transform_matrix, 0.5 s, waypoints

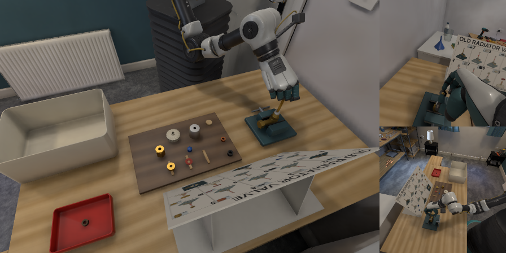R 629 -295 169, 28 31 -91, 80 -60 4, 5, tips 18 32 106, 18 60 108, 7 44 68, -10 41 60, -21 41 55. Base. Camera 696 -821 584, -41 46 -79, 76 65 -1
matrix: 0.532 0.798 0.283 0.629 0.735 -0.601 0.315 -0.295 0.421 0.040 -0.906 0.169; gripper: 0.005; thumb: 0.018 0.032 0.106; index: 0.018 0.060 0.108; middle: 0.007 0.044 0.068; ring: -0.010 0.041 0.060; little: -0.021 0.041 0.055
base: 0.000 0.000 0.000

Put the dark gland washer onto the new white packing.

matrix: 0.534 0.798 0.279 0.629 0.734 -0.601 0.315 -0.295 0.420 0.037 -0.907 0.132; gripper: 0.002; thumb: 0.017 0.033 0.106; index: 0.019 0.055 0.106; middle: 0.007 0.044 0.067; ring: -0.010 0.042 0.059; little: -0.021 0.041 0.054
